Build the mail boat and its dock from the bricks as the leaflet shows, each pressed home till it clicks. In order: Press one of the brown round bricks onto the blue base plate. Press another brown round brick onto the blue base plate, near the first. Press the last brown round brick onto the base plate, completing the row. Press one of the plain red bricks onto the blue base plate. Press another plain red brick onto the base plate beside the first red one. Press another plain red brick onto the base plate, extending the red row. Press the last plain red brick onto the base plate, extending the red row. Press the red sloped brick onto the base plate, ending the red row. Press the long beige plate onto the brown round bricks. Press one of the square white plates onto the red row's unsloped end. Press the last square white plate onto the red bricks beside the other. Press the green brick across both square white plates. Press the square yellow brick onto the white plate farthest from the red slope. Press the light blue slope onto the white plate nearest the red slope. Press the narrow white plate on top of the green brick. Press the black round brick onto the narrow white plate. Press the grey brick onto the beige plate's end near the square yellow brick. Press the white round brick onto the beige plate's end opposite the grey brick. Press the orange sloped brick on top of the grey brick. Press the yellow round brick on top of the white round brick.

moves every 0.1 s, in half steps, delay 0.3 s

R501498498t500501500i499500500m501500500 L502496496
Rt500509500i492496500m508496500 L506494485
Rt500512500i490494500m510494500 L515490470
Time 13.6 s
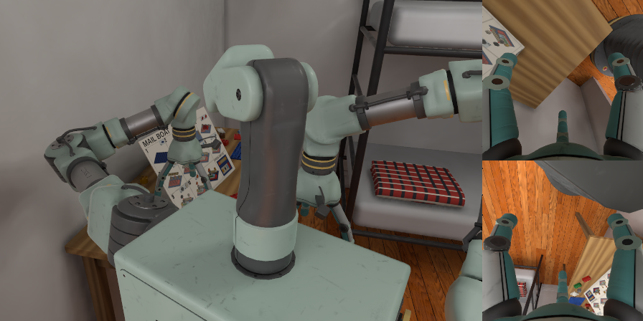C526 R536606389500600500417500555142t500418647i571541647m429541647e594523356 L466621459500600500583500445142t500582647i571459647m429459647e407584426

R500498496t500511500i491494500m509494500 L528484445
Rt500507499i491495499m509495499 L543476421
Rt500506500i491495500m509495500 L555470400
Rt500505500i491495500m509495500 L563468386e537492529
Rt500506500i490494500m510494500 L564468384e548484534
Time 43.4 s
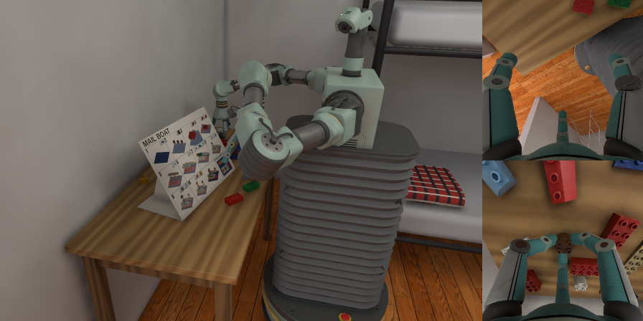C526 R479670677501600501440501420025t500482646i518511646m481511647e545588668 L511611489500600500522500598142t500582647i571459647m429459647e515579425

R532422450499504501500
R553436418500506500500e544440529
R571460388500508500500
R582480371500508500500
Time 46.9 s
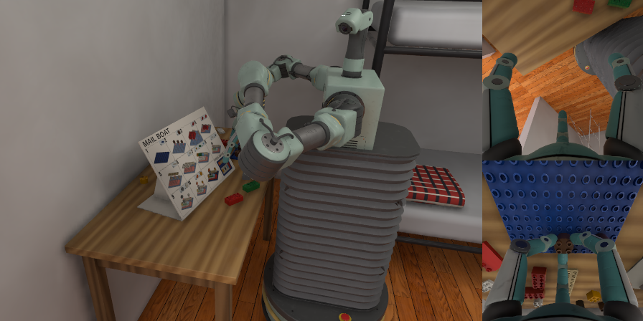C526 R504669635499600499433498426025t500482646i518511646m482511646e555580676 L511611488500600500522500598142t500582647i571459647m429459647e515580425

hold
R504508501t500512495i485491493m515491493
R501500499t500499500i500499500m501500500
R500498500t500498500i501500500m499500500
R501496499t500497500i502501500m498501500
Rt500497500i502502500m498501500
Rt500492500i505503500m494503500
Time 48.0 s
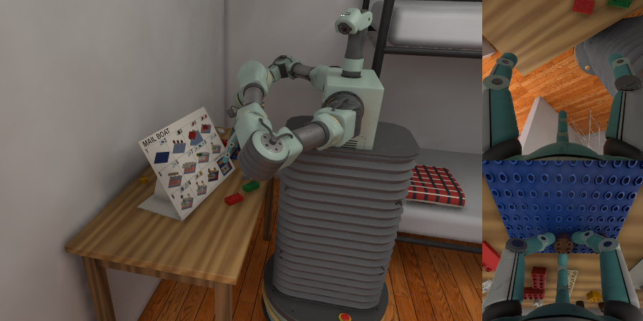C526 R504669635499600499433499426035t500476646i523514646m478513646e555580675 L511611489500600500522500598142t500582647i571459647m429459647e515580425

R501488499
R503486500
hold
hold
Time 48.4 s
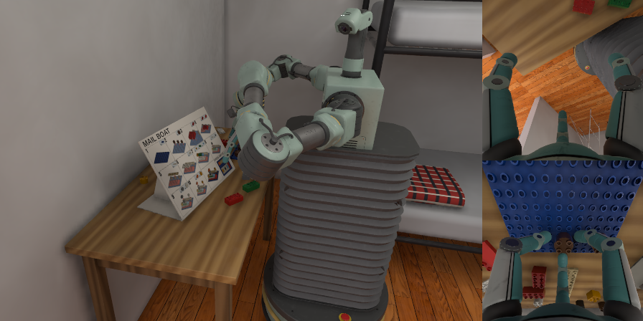C526 R504668636499600499433499426043t500471646i526515646m475515646e555580676 L511611489500600500522500598142t500582647i571459647m429459647e515580425

hold
hold
R501480499
R504462499
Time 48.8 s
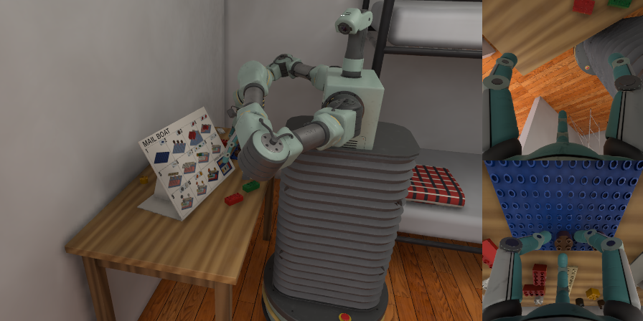C526 R504666635499600499433499426043t500471646i526515646m475515646e555579676 L511611489500600500522500598142t500582647i571459647m429459647e515580425

R520440491
R541430484
R568438474
R589454467
R594474464
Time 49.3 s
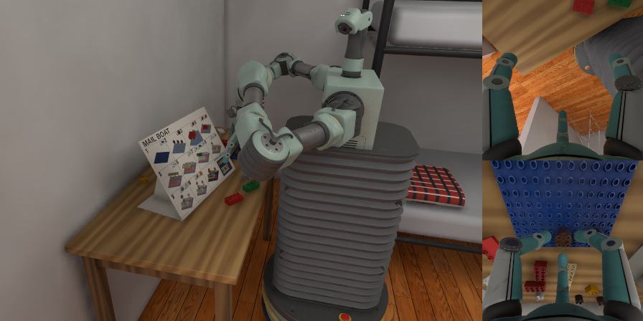C526 R505662635499600499433499426043t500471646i526515646m475515646e556576676 L511611489500600500522500598142t500582647i571459647m429459647e515580425

R589490467
R573506471e516500507
R558518478
R538524484500500500500
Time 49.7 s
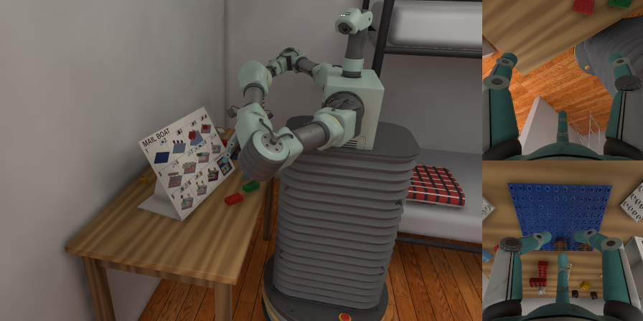C526 R516654631499600499433499426043t500471646i526515646m475515646e563572679 L511611489500600500522500598142t500582647i571459647m429459647e515580425

R524526490
R513518496
hold
hold
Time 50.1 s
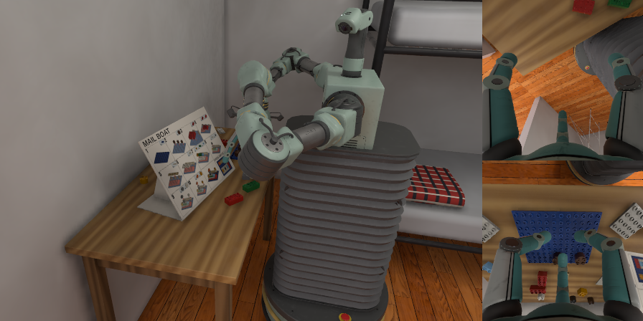C526 R526656627499600499433499426043t500471646i526515646m475515646e565572680 L511611489500600500522500598142t500582647i571459647m429459647e515579425

hold
hold
B500501504
B498504516
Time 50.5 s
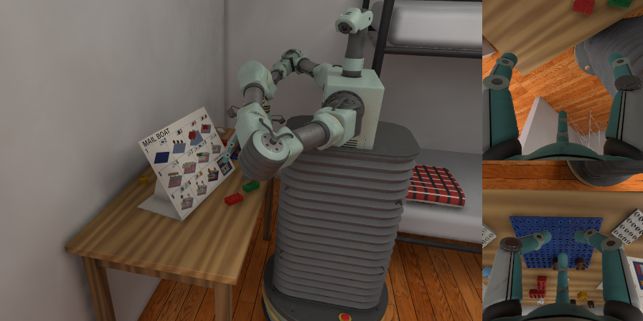C526 R527659626499600499433499426043t500471646i526515646m475515646e565574680 L511611489500600500522500598142t500582647i571459647m429459647e515579425

B496508533
B494513549
B492516561
B490519570
B490519574
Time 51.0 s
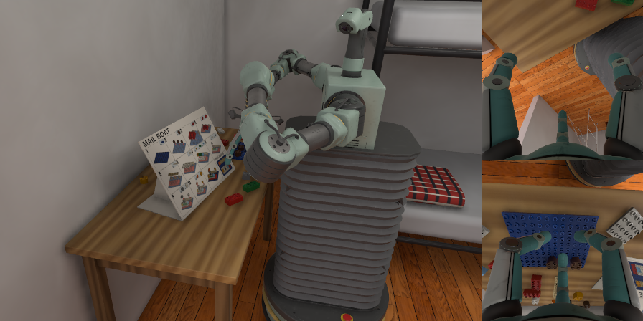C526 R524659622499600499436498423043t500471646i526515646m475515646e560574677 L513611484500600499518501598142t500582647i571459647m429459647e520579420

B491519572
B492516564
B493514553
B495510538
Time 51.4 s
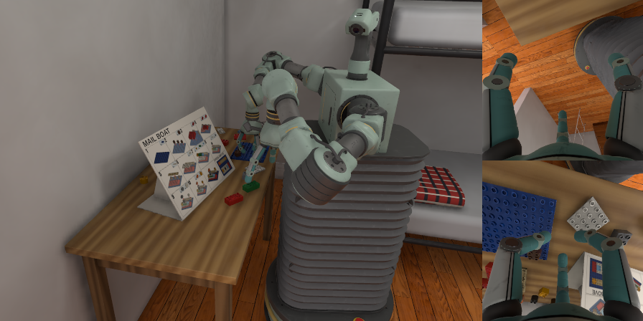C526 R513659599499600499451499413043t500471646i526515646m475515646e538574660 L528611461500600500499500600142t500582647i571459647m429459647e547579399

B497505520
B499500511
B501497518
B502494536
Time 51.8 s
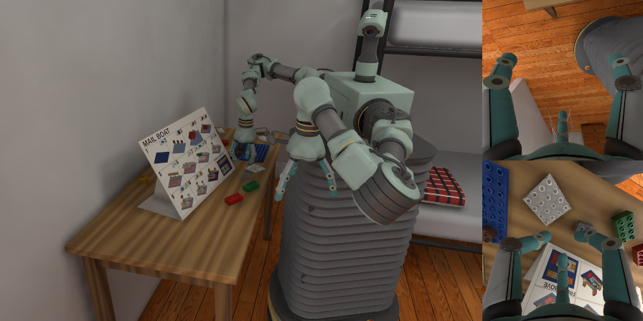C526 R507659578499600499465499406043t500471646i526515646m475515646e522574643 L543611444500600500484500599142t500582647i571459647m429459647e571579387

B503492552
B503490564
B503489571
B503488574
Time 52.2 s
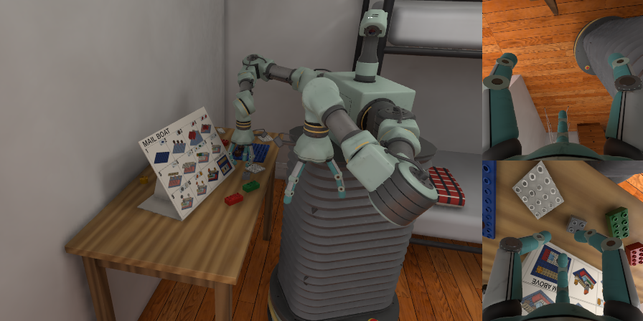C526 R504659574499600499471499404043t500471646i526515646m475515646e515574639 L547611442500600500478500598142t500582647i571459647m429459647e578579386

B503489570
B503490562
B503492549
B502495533
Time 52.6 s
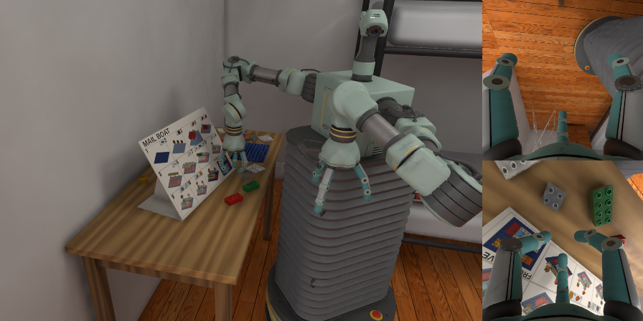C526 R495659557499600499489499401043t500471646i526515646m475515646e494574623 L563611436500600500460500592142t500582647i571459647m429459647e604579387

B501498515
hold
hold
hold
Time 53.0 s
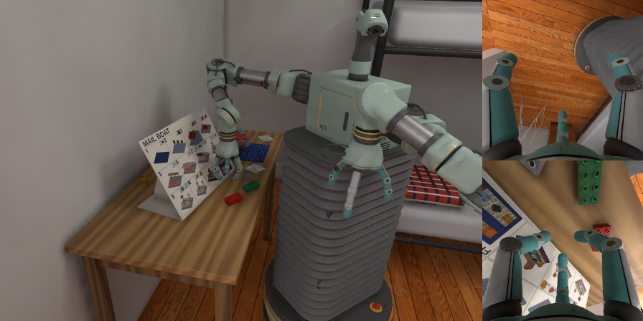C526 R490659544500600499504499400043t500471646i526515646m475515646e479574609 L574611434500600500447500585142t500582647i571459647m429459647e622579391

hold
R500474502t500499500i501501500m499501500
R502446502
R502406500
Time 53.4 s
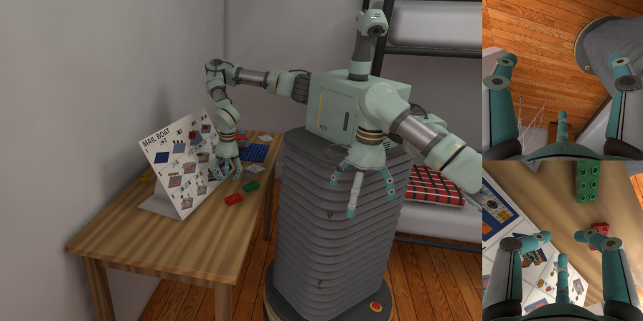C526 R490659543500600499504499400043t500471646i526515646m475515646e479574608 L575611434500600500447500585142t500582647i571459647m429459647e623579391

R502378500
R502352500
R502336502
R502326502
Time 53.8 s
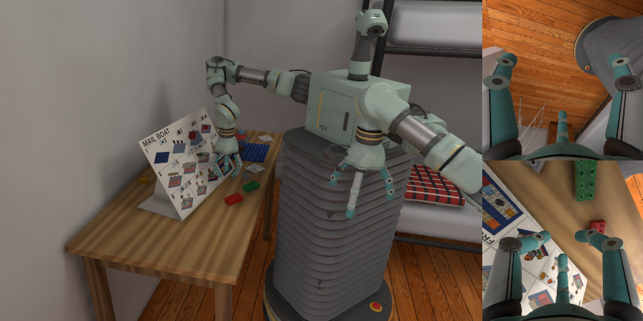C526 R490653543499600499504499400045t500470646i527515646m474516646e480570610 L575611434500600500447500585142t500582647i571459647m429459647e623579391

R502320502
R502320502
R498320506502498500500
R482328522502494500500
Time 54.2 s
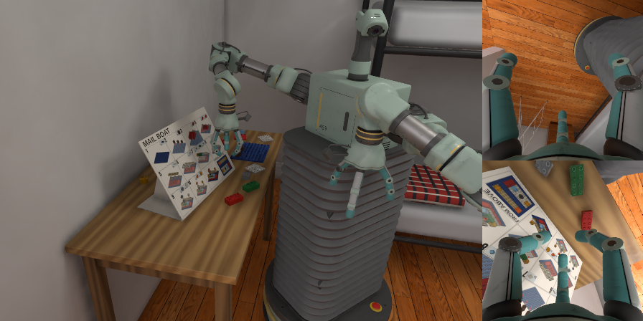C526 R490629543499600498504498400045t500470646i527516646m474516646e484556613 L575611434500600500447500585142t500582647i571459647m429459647e623579391

R461342543504490502500
R429380573506484502500
R403422597508478504500
R386460616508474504500
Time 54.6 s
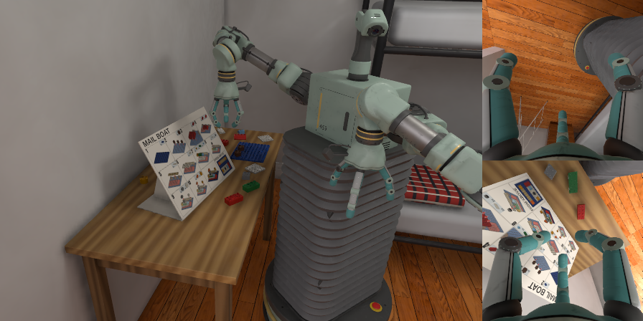C526 R489601544499600499505499400045t500470646i527516646m474516646e491542615 L575611434500600500447500585142t500582647i571459647m429459647e623579391

R376484624510472504500
R374496628510472504500
R374500628512472504500
R374502628512472506500
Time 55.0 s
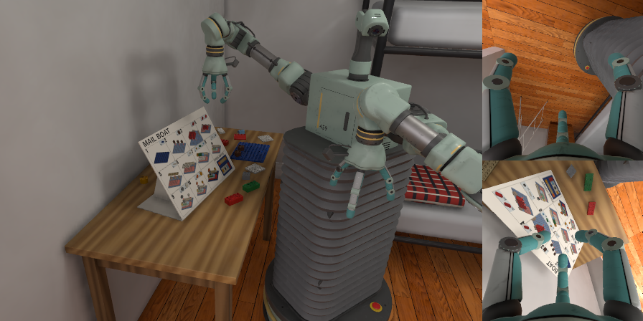C526 R476585557498600501515502401045t500470646i527516646m474516646e496540622 L575611434500600500447500585142t500582647i571459647m429459647e623579391

R374500628512472506500
R374502628512472504500
R374502628514472504500e482520486
R374510628514472504500
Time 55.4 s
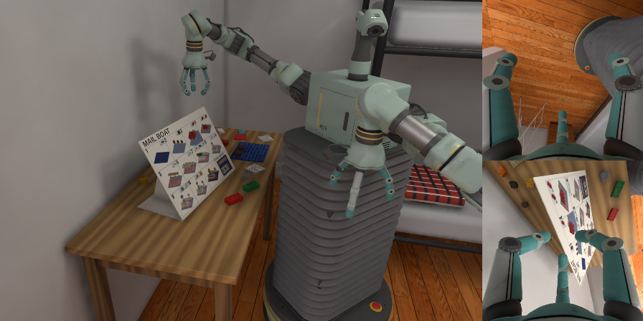C526 R456584576496600505530506405045t500470646i527516646m474516646e497548628 L575611434500600500447500585142t500582647i571459647m429459647e623579391

R378522624514474504500
R393558609512476504500
R415600589510482504500
R445640561508488504500
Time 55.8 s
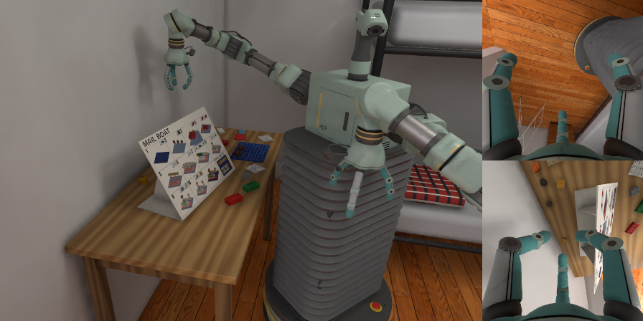C526 R436585596493599510544512411045t500470646i527516646m474516646e494552627 L575611434500600500447500585142t500582647i571459647m429459647e623579391

R468662536
R488674518504496502500
R498676508502498502500
R502672502
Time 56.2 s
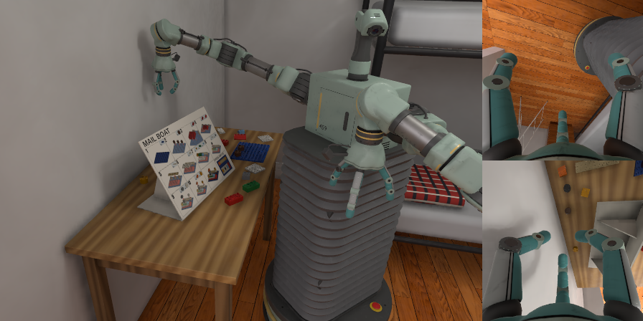C526 R421597611491599513554516417045t500470646i527516646m474516646e489560625 L575611434500600500447500585142t500582647i571459647m429459647e623579391

R502664500
R502650500
R504634500
R504612500
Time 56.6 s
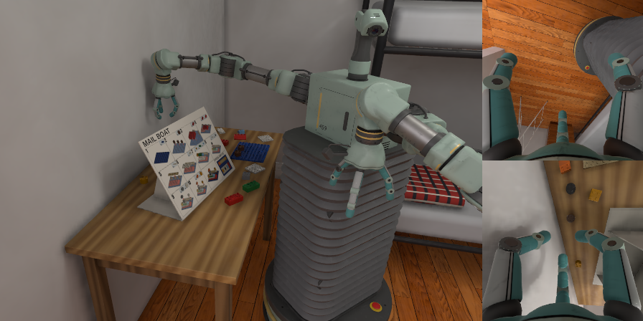C526 R419624613491598515555517418045t500470646i527516646m474516646e490573629 L575611434500600500447500585142t500582647i571459647m429459647e623579391

R504592500
R502570500e494518490
R502554500
R502532500
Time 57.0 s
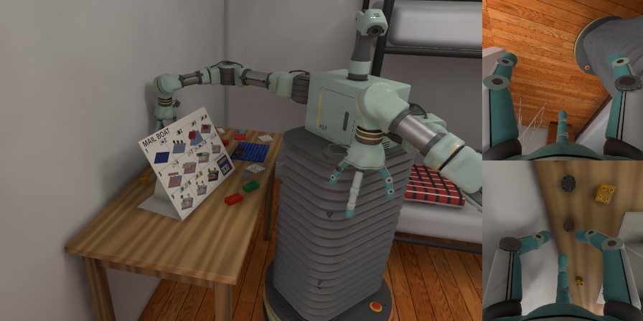C526 R419647613491598515555518419045t500470646i527516646m474516646e490580629 L575611434500600500447500585142t500582647i571459647m429459647e623579391

hold
hold
hold
hold
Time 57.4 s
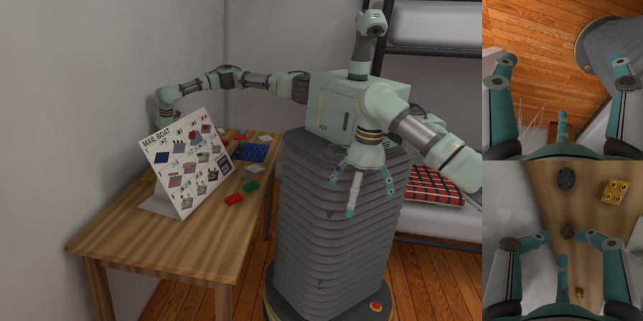C526 R419658613490598515555518418045t500470646i527516646m474516646e489583628 L575611434500600500447500585142t500582647i571459647m429459647e623579391

hold
hold
R504496498
R504496496
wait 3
R504514500
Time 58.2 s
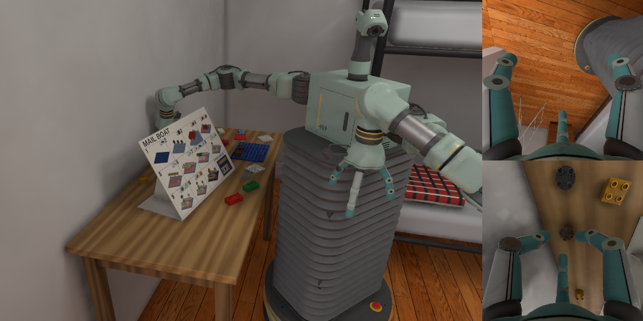C526 R419658613490598515555518418045t500470646i527516646m474516646e489583628 L575611434500600500447500585142t500582647i571459647m429459647e623579391

R506532500500498502500
R506548502
R504550502
R504542500
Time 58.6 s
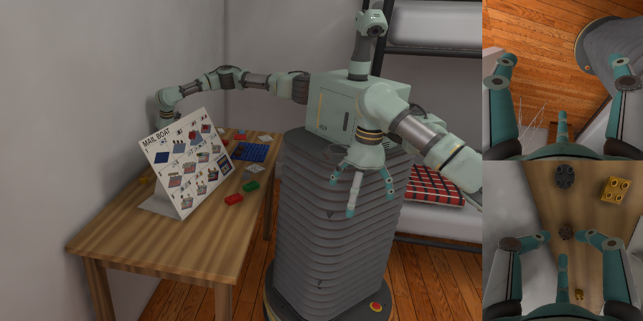C526 R419659613490598515555518418045t500470646i527516646m474516646e489583628 L575611434500600500447500585142t500582647i571459647m429459647e623579391

R502532500
hold
hold
R502500500
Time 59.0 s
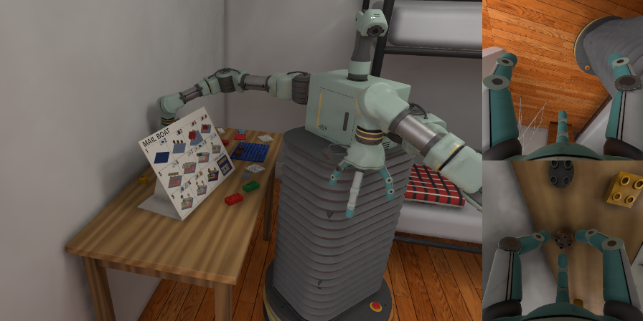C526 R419667613490598515556518419045t500470646i527516646m474516646e489586627 L575611434500600500447500585142t500582647i571459647m429459647e623579391

Rt500503500i497498500m503498500
Rt500511500i490494500m510494500
Rm510494500
Rt500510500i490494500m510494500
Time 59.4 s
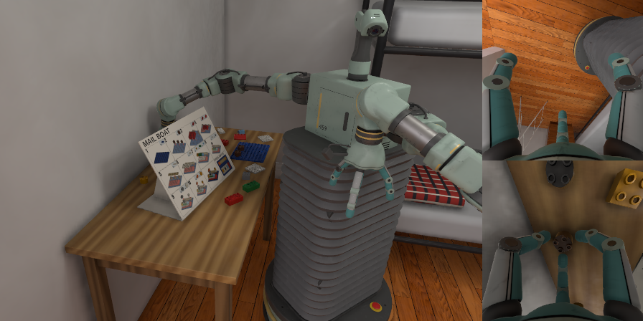C526 R419669613489598515556518419045t500470646i527516646m474516646e488587627 L575611434500600500447500585142t500582647i571459647m429459647e623579391

Rt500505498i493496497m507495497
Rt500513493i482490489m518489489
Rt500521488i473485481m527484480
Rt500522488m528484481
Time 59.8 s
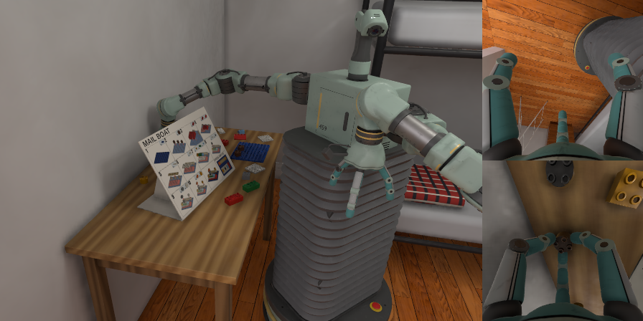C526 R419669613489598515556518419028t500479647i519511648m481511648e488587627 L575611434500600500447500585142t500582647i571459647m429459647e623579391

hold
Rt500521489m526484482
hold
hold
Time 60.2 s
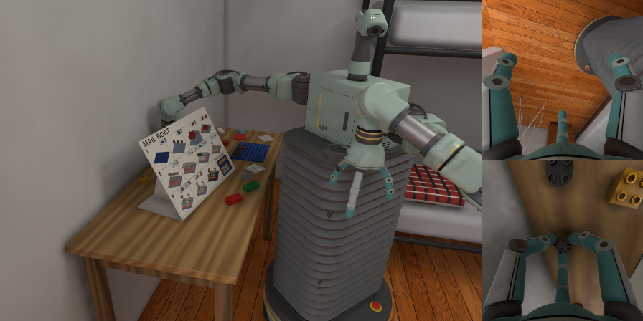C526 R419669613489598515556518419025t500480646i518510646m482511646e488587627 L575611434500600500447500585142t500582647i571459647m429459647e623579391

R506476502
R512454504
R534432514500504500500
R562424525500506500500
R597436541502512500500
R625454552500514502500
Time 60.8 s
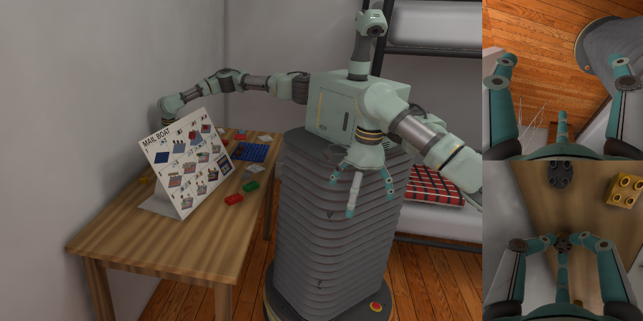C526 R420666613489598515556518419025t500480646i518510646m482511646e489586628 L575611434500600500447500585142t500582647i571459647m429459647e623579391

R645476560500518500500
R655488564500518500500
R657494566500518500500
R659496566500518500500e637502578
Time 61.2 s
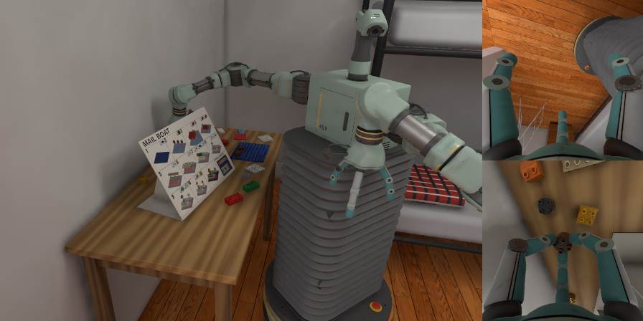C526 R434657619490598516551519416025t500480646i518510646m482511646e499583640 L575611434500600500447500585142t500582647i571459647m429459647e623579391

R659496566500520500500e643506570
R659496564500520500500e645504560
R657496564500520500500e651502550
R655498564502518500500e655498540
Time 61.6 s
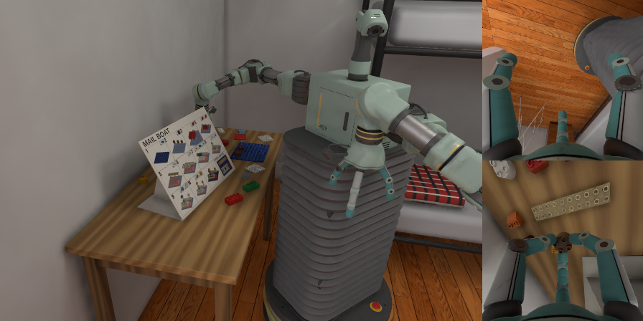C526 R458656630490598517542519411025t500480646i518510646m482511646e520582655 L575611434500600500447500585142t500582647i571459647m429459647e623579391

R647498562502518500500e654498530
R637500556502516502500e648496518
R623506550500514502500e634504506
R607514543500512500500e616504500
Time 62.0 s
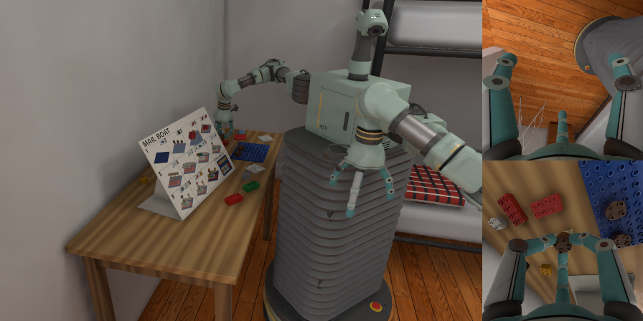C526 R483656640491598518532520408025t500480646i518510646m482511646e544583664 L575611434500600500447500585142t500582647i571459647m429459647e623579391

R582526533500510500500e592516497
R558534523
R534538514500504500500
R518534508
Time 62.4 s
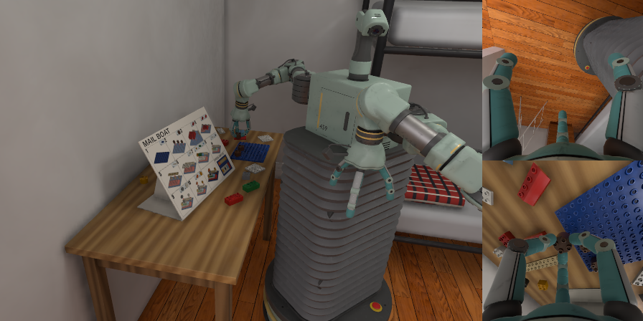C526 R502657648492598519525521405025t500480646i518510646m482511646e566583666 L575611434500600500447500585142t500582647i571459647m429459647e623579391

R508524504i474487484m526483482
hold
hold
R500500500
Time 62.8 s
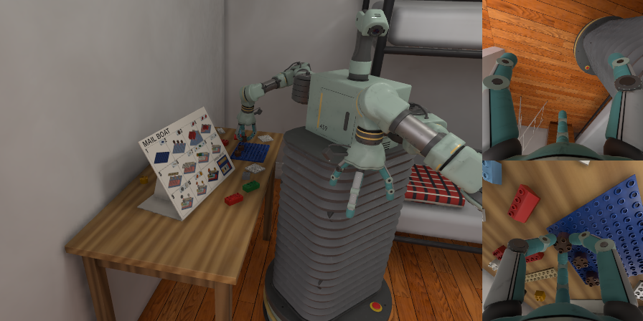C526 R508663650492598519523521405025t500480646i518510646m482511646e574586666 L575611434500600500447500585142t500582647i571459647m429459647e623580391

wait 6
R502500502
hold
hold
hold
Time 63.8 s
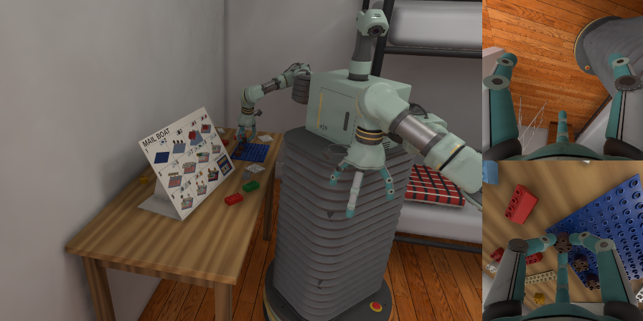C526 R508664650493598519523521405025t500480646i518510646m482510646e574587666 L575611434500600500447500585142t500582647i571459647m429459647e623579391

hold
R502504500
R502512500e500510500
R502516500e498518498
R502514500
hold
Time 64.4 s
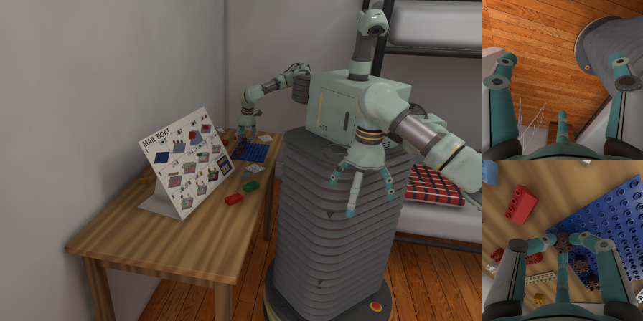C526 R508665651493598519523521405025t500480646i518510646m482510646e574587666 L575611434500600500447500585142t500582647i571459647m429459647e623579391

hold
R502500500
hold
hold
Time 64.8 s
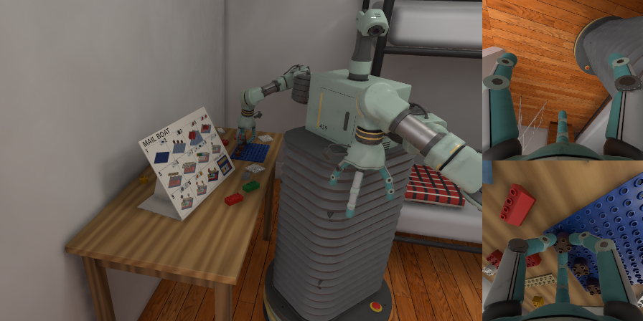C526 R508667651492598519523521405025t500480646i518510646m482510646e574589665 L575611434500600500447500585142t500582647i571459647m429459647e623579391

R502506500
R502512502
R504518502
R504520502t500521488i475488485
hold
R504514502498500498500
hold
